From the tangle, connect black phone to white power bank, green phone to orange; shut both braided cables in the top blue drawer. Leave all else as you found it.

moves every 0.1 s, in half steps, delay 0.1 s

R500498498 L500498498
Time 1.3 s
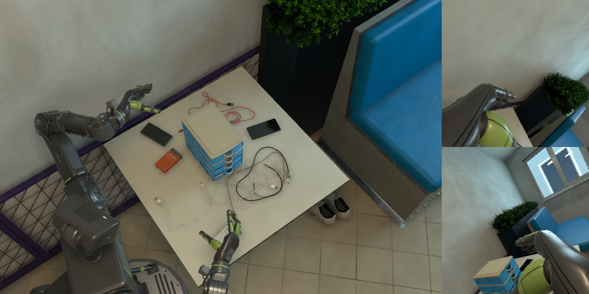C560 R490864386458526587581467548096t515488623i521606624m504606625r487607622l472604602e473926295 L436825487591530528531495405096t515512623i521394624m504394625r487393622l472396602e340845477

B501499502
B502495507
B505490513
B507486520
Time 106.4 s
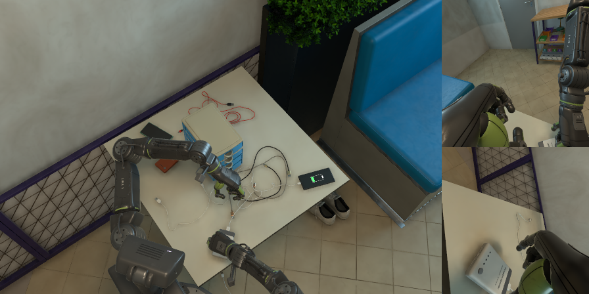C560 R495939393515587547406498533058t515497624i515596625m506544574r490540566l479539559e544847317 L501881413496593463402503518015t517474606i517432608m506456574r490459566l479461560e410861455

B502515523
B503523535
B503531547
B504537557
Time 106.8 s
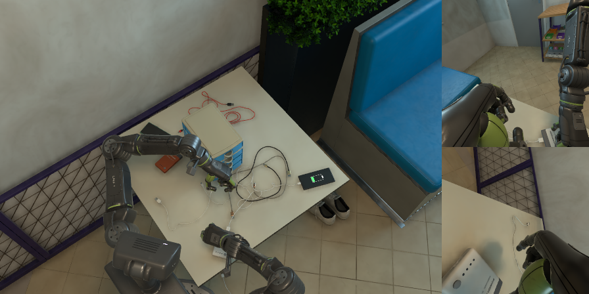C560 R486938403511587549403498526058t515497624i515596625m506544574r490540566l479539559e542847329 L491881424499593464401503510015t517474606i517432608m506456574r490459566l479461560e399861458

B504543564
B504547570
B504549575
B504550578
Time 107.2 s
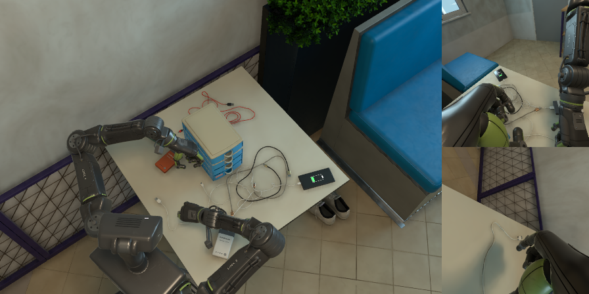C560 R460939428501587550400498506058t515497624i515596625m506544574r490540566l479539559e530847364 L460881449506593464401503490015t517474606i517432608m506456574r490459566l479461560e366861464

B504551578
B503551577
B503548573
B504544567
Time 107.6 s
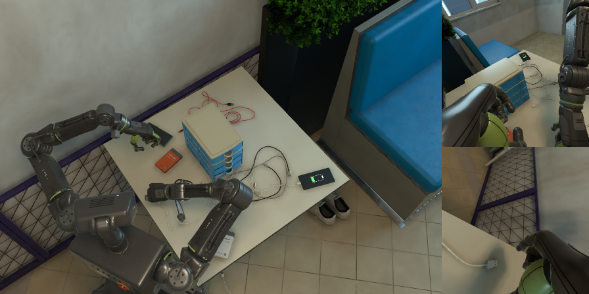C560 R424939449490587548401498483058t515497624i515596625m506544574r490540566l479539559e507847403 L419881470515593466405503468015t517474606i517432608m506456574r490459566l479461560e324861462

B504538559
B503532550
B502526539
B502519528
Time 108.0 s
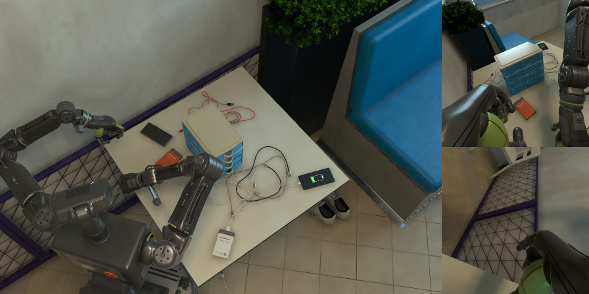C560 R396939458482587546406498467058t515497624i515596625m506544574r490540566l479539559e484847428 L387881478520593469412503452015t517474606i517432608m506456574r490459566l479461560e293861454

B502510515
hold
L506498498
hold
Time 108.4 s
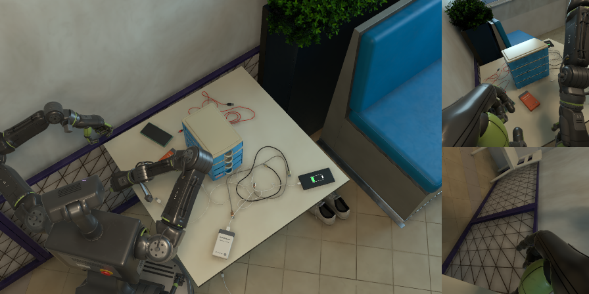C560 R388939460480587545407498463058t515497624i515596625m506544574r490540566l479539559e476847436 L379881479522593470414503449015t517474606i517432608m506456574r490459566l479461560e284861451

hold
hold
hold
hold
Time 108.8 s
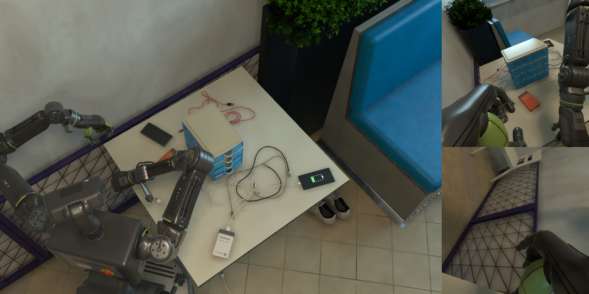C560 R389939460480587546407498463058t515497624i515596625m506544574r490540566l479539559e476847436 L380881479521593470414503449015t517474606i517432608m506456574r490459566l479461560e284861451

hold
hold
hold
Lt500501501i499499501
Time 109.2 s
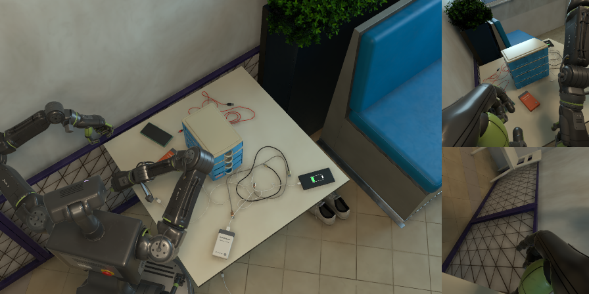C560 R389939460480587546407498463058t515497624i515596625m506544574r490540566l479539559e476847436 L380881479521593470414503449015t517474606i517432608m506456574r490459566l479461560e284861451

Lt501505508i498493509
Lt501518516i497479516
Lt501529516i498472514
Lt499530509i500472506
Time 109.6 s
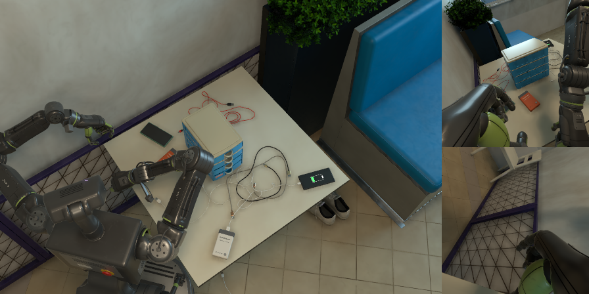C560 R389939460480587546407498463058t515497624i515596625m506544574r490540566l479539559e476847436 L380881479521593470414503449025t518480615i515423618m506456574r490459566l479461560e284861451

Lt498521501
Lt497509499i501492499
Lt498505499
hold
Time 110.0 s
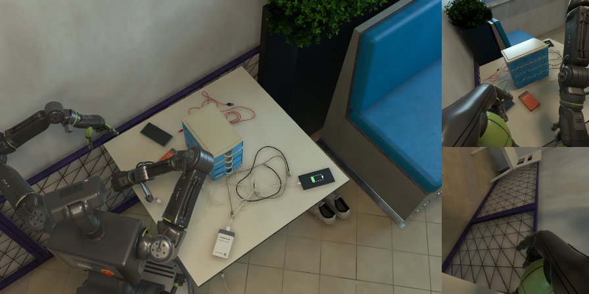C560 R389939460480587546407498463058t515497624i515596625m506544574r490540566l479539559e476847436 L380881479521593470414503449069t516510623i515395624m506456574r490459566l479461560e284861451

hold
hold
R518496518496512510500t500496500i500504500 L512498514512494496500t500496501i500504501
R534492536492524520500 L524498530526486490500t500486504i500514504m500500498r500500498l500499498
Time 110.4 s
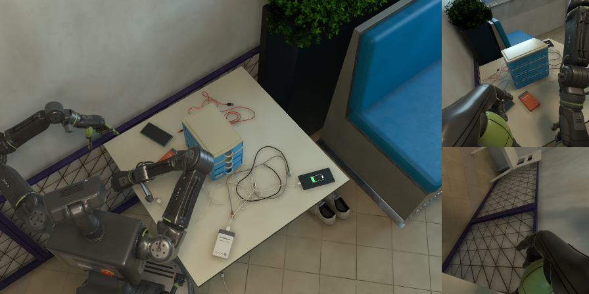C560 R389939460480587546407498463058t515497624i515596625m506544574r490540566l479539559e476847436 L380881479521593470414503449072t515513623i515395624m506456574r490459566l479461560e284861451

R542492544492528524500 L532498536530484488500t500494502i500506502m500500499r500501500l500500499
R542492544492528522500 L532496536528484488500t500501500i500495499m500500501r500500501l500500501
R540492544492528522500 L534498542524484490500i500490497m500500501l500500501
R538492544492528522500 L538498548520482490500i500493498m500500501
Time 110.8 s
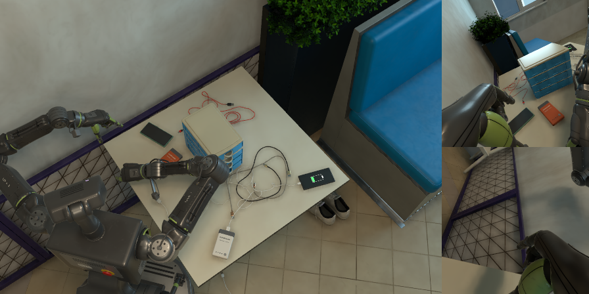C560 R397937470475586544403480485064t515493624i515600625m506544574r490540566l479539559e489856431 L387881489532595493422522442062t515507625i515402626m506457574r490460566l479461560e284861451

R540494544492528524500 L548498560514482492500
R542492542492528524500 L554500568508480492500e548486536
R542492540492528520500 L556504572502480494500
R538492538494528514500 L556508572498482496500
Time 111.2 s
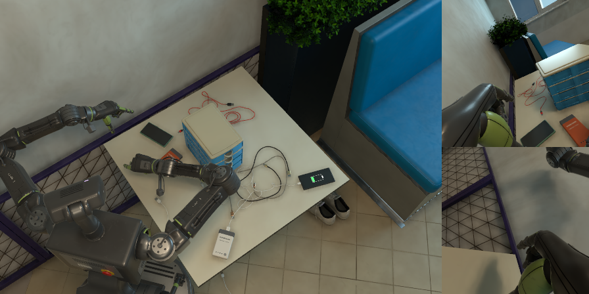C560 R406936479470584545407463506064t515493624i515600625m506544574r490540566l479539559e498866426 L397881503537593506432531434067t515509624i515397625m506457574r490459566l479461560e291860457

R536492532494528506500 L550524566494484496500
R538494526494528498500 L542542558492486498500
R538494520496528490500 L532562546488490500500
R536496516498528482500 L524578534486494500500e538524522
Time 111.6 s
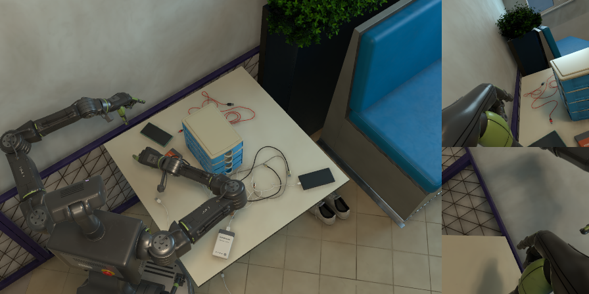C560 R414935486477586546412462527064t515493624i515600625m506544574r490540566l479539559e506880418 L408888517538592504440528425067t515509624i515397625m506457574r490459566l479461560e304861465

R534494514498528478500 L518590528484496502500
R534494514496530476500 L516596526482496502500
R532496514496530476500 L516602524482496502500
R532496514496528476500 L516600522482498502500
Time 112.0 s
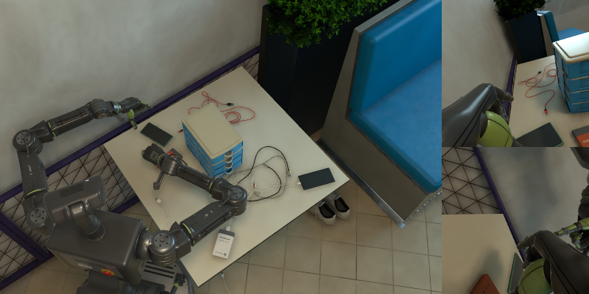C560 R422935489501589546415477547064t515493624i515600625m506544574r490540566l479539559e506888416 L412908523537592493442517420067t515509624i515397625m506457574r490459566l479461560e312868470

R532496512496528476500 L516598522482498502500e546548514
R532498512496528476500 L514596522482498502500e550546512
R526506510496522480500 L512590518486498502500
R520518508498516484500 L510582512490498502500
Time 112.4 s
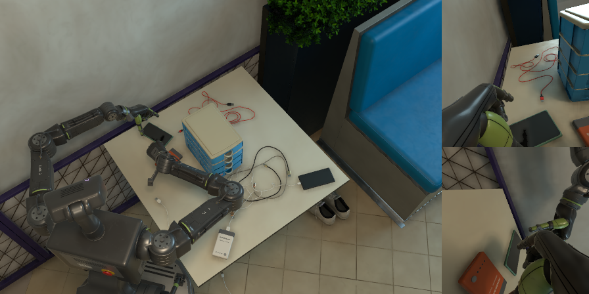C560 R430935492525588541423493564064t515493624i515600625m506544574r490540566l479539559e503887420 L416929528536591480443505418067t515509624i515397625m506457574r490459566l479461560e321878473

R510534504498510490500 L506568506
R504546500 L500554500
R500532498 L498530498
R500510496
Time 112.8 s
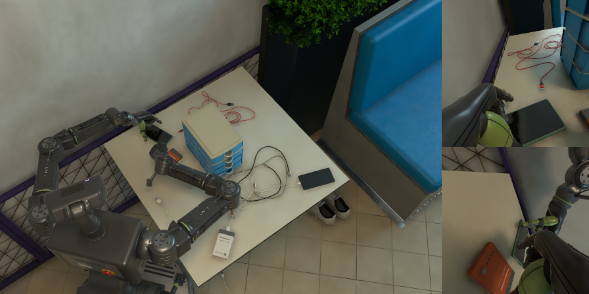C560 R433942493533587537427498568064t515493624i515600625m506544574r490540566l479539559e501890422 L416943530536591478443502418067t515509624i515397625m506457574r490459566l479461560e327887473

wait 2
L500498498
hold
R498498500
hold
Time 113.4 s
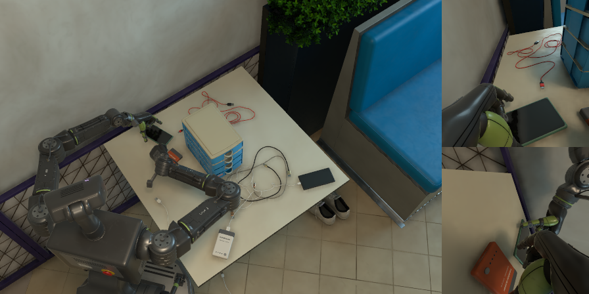C560 R433943493533587538427498568064t515493624i515600625m506544574r490540566l479539559e501891422 L417944530536591478443502418067t515509624i515397625m506457574r490459566l479461560e327888473

hold
hold
R506508500t500504501i500497501 L510504496t500496501i500503501
R512520502t500508502i500492502m500500499r500500498l500500499 L518512496t500491502i500508502m500500498r500500498l500500498
R514526502t500503501i500498501m500500501r499500500l500499500 L516518496t500497501i500503501m500500499r500500499l501500500
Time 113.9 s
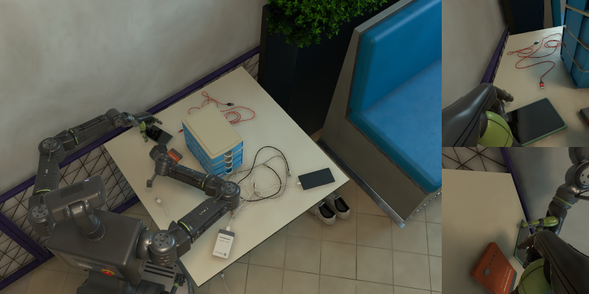C560 R432943493533587538427498568064t515493624i515600625m506544574r490540566l479539559e501891422 L417944530536591478443502418067t515509624i515397625m506457574r490459566l479461560e328888473

R510522502t500505501i500496501m500500499r500500499l500500499 L508518498t500494501i500505501m500500499r500500498l500500499
R504520500t500507501i500493501m500500497r500500497l500500497 L502520496500502500500t500504499i500497499m500500501r500500501l500500501
R500518498t500509501i501491501l501500497 L498518498t500503499
R500510498m500500497r500500497l501501497 L498512498500500500500
